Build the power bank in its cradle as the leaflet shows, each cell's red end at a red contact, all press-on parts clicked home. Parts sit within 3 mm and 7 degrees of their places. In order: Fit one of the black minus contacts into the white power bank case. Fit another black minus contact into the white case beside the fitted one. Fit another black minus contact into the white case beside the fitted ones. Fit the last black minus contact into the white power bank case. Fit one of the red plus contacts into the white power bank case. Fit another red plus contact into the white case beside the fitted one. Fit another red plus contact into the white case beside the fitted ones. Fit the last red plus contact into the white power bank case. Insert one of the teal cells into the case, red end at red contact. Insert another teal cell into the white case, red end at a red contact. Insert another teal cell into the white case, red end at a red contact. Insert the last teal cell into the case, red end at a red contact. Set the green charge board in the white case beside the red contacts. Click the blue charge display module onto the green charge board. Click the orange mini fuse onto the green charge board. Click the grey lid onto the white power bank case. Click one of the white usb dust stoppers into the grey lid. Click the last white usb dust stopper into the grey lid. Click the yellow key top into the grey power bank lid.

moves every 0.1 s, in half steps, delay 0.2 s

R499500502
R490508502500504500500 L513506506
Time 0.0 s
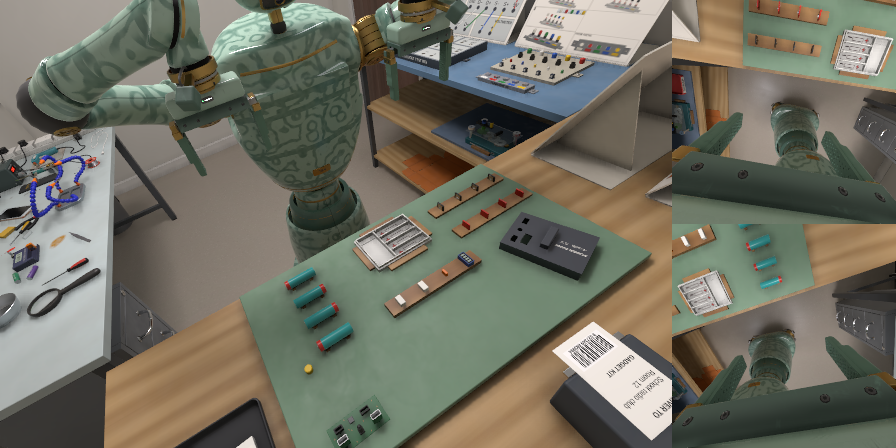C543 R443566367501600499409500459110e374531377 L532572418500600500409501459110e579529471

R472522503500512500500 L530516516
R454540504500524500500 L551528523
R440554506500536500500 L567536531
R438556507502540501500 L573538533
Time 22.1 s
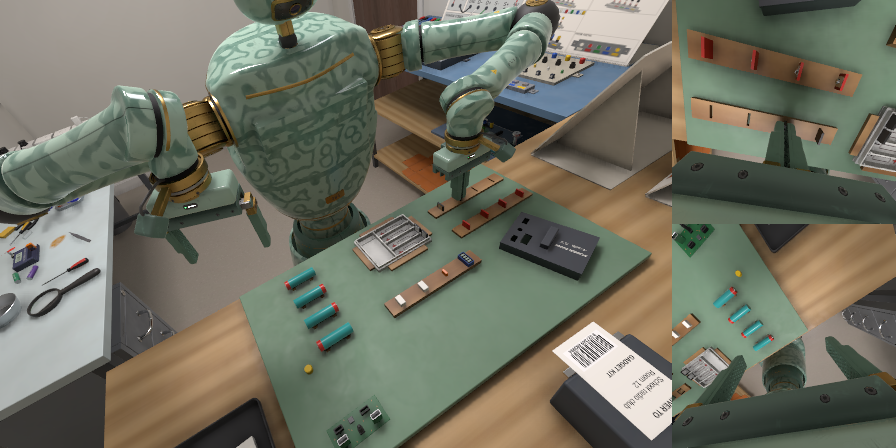C543 R442584330500600500401500488110e372545339 L546623388500600500412500452002e595559441

hold
L497478501
L492456498
L469448485
L445456471
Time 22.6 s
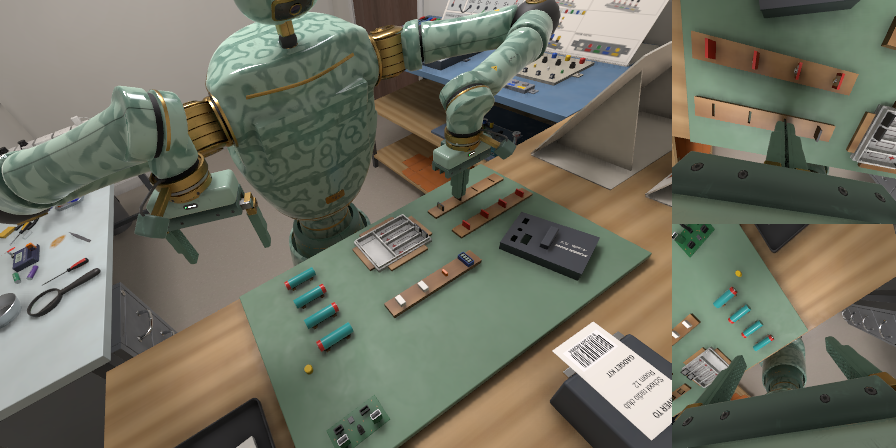C543 R442584330500600500401500488110e372545338 L546620388500600499412500452002e595558441

L427474459
L420490455
L419498456
L422502458
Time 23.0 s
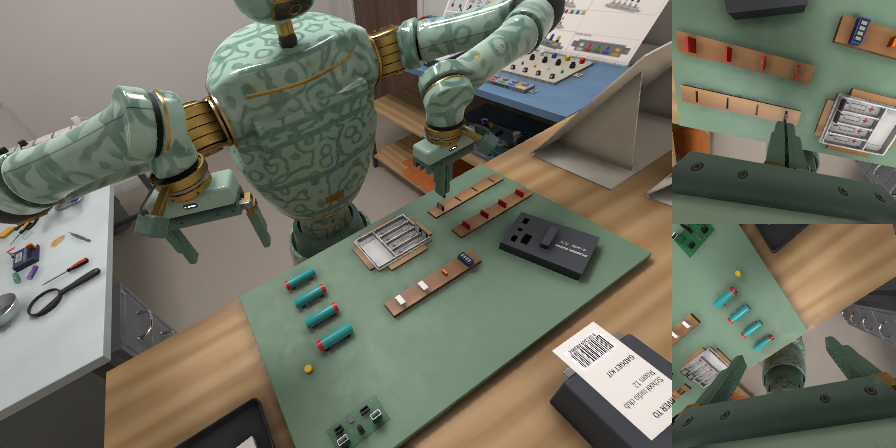C543 R442584330500600500401500488110e372545338 L534613381501600500412501452002e590550430

L438514467
L457526478
L479528488
L495522497
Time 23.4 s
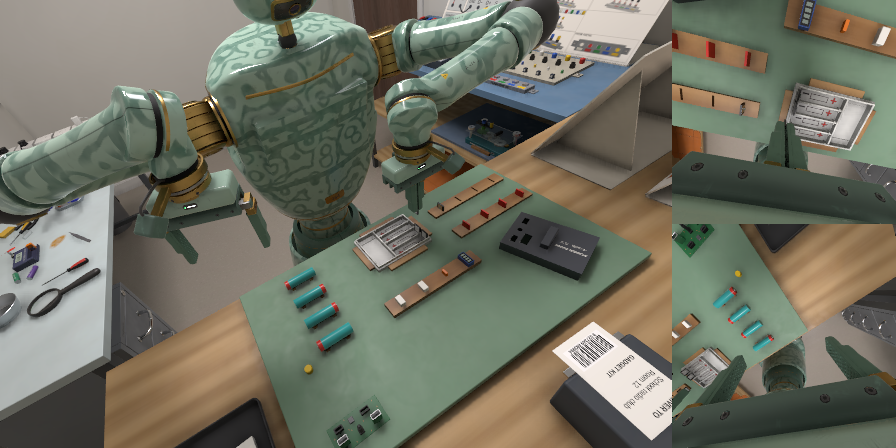C543 R442584330500600500401500488110e372545338 L519615373501600500412501452002e579548413

hold
hold
L500500500
hold
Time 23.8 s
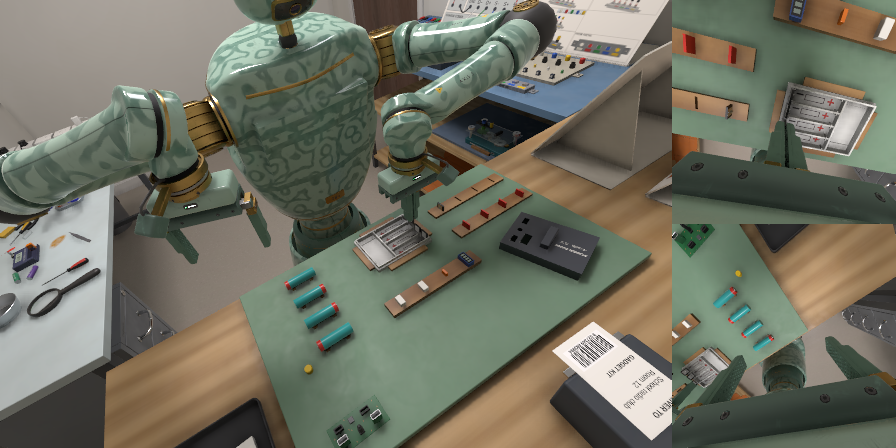C543 R442584330500600500401500488110e372545338 L518619372500600500412500452002e577551411

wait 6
L499500502
L499504502
L499508502
L501510503
L501510503
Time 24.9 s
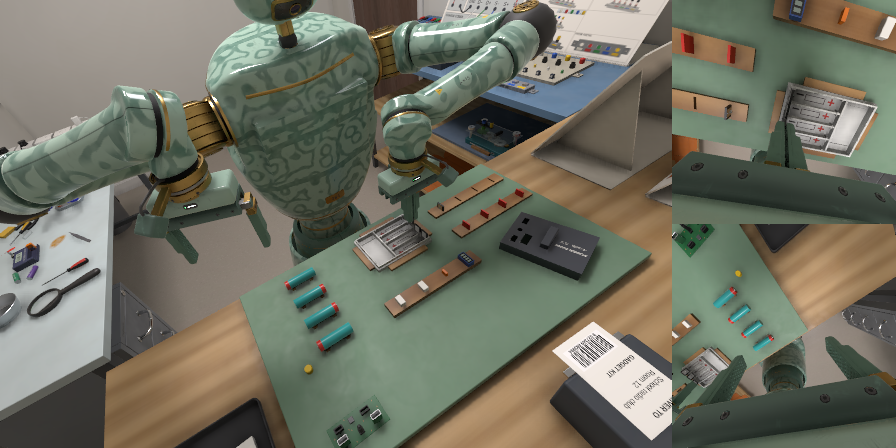C543 R442584330500600500401500488110e372545338 L518620372500600500412500452002e577552410

L499510502e503516499
L500510500
L500506500
hold
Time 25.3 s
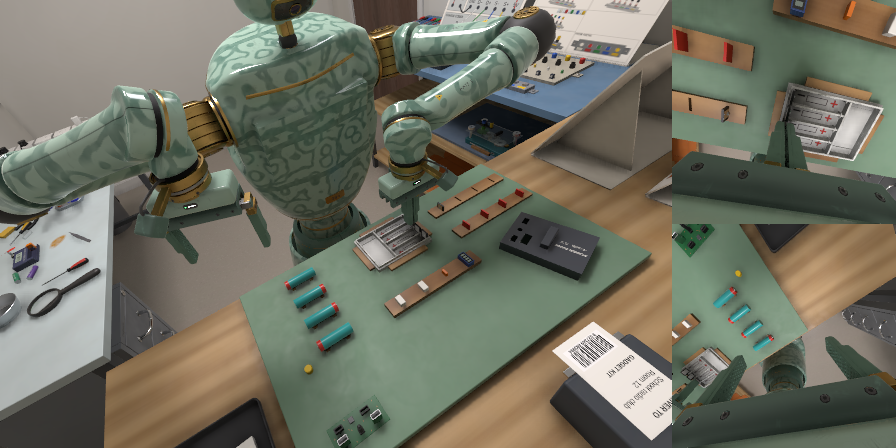C543 R442584330500600500401500488110e372545338 L518622373500600500412500452002e578554410

L499500502
hold
hold
L500500500500500500512
hold
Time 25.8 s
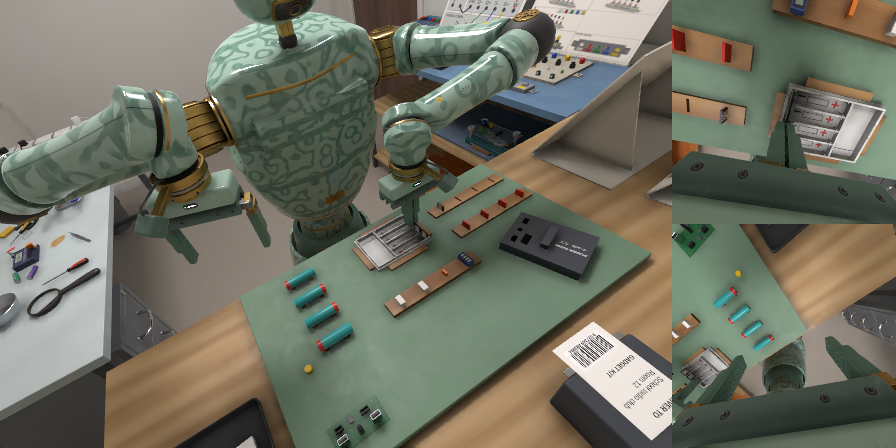C543 R442584330500600500401500488110e372545338 L518623372500600500412500452002e578555410

hold
hold
L502486504
L511466509
L531464518500500500506
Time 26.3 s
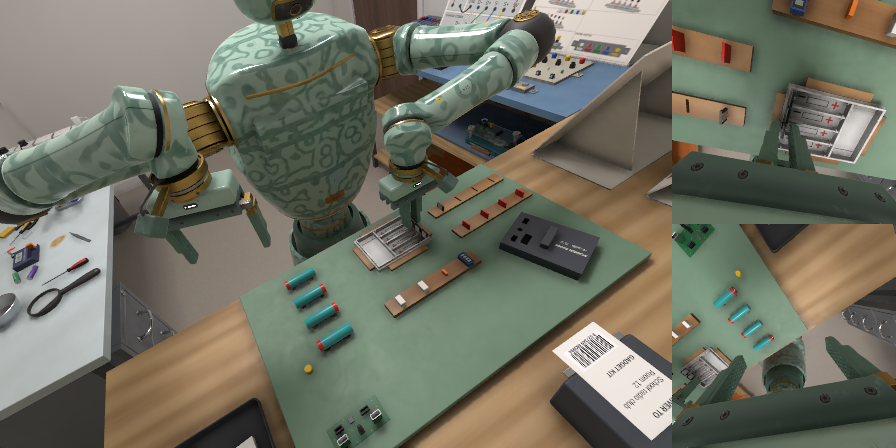C543 R442584330500600500401500488110e372545338 L518623372500600500412500452014e578555410

L559478533
L571492540
L566498537
L547504527
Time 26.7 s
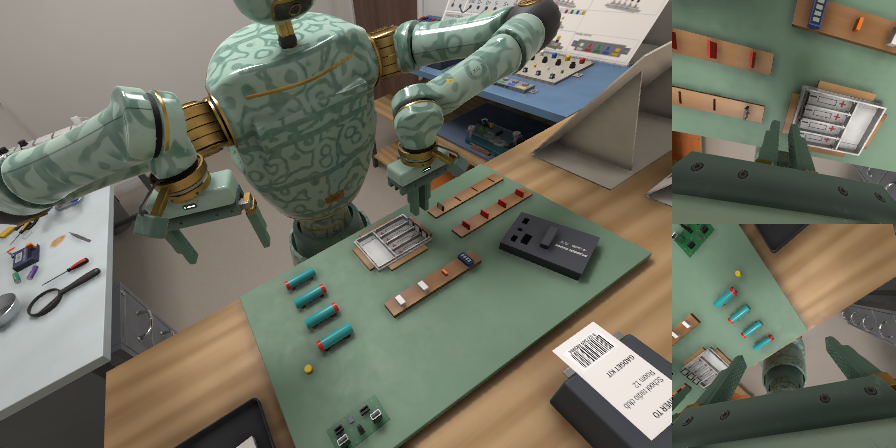C543 R442584330500600500401500488110e372545338 L525617376500600500412500452014e583551418

L523512516
L508514507
L502508501
hold
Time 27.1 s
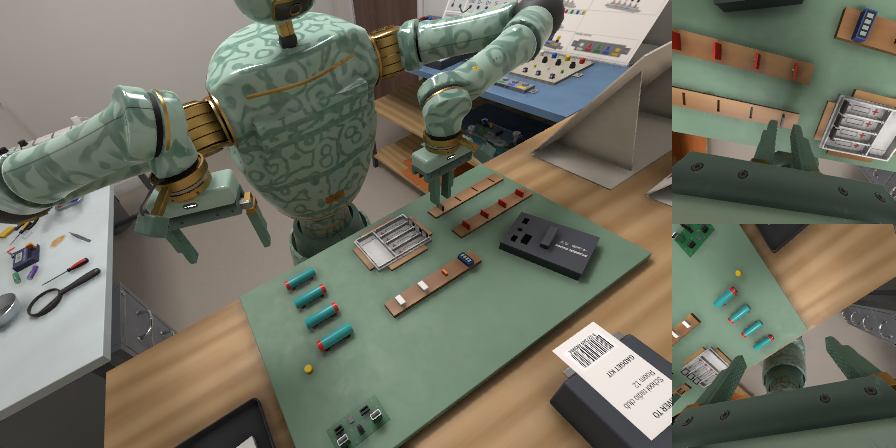C543 R442584330500600500401500488110e372545338 L535618382500600500412500452020e590553429

hold
hold
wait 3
L499510502
L499520502
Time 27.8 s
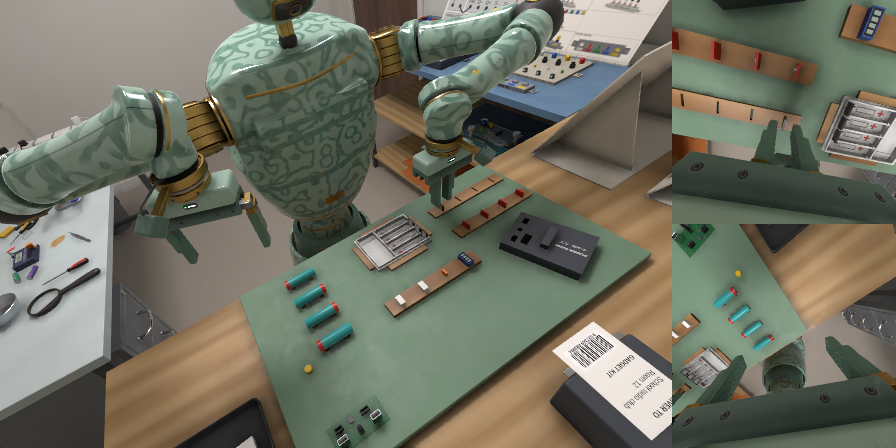C543 R442584330500600500401500488110e372545338 L536619382500600500412500452020e590554429

L499522502
L500514500
L502506501
hold
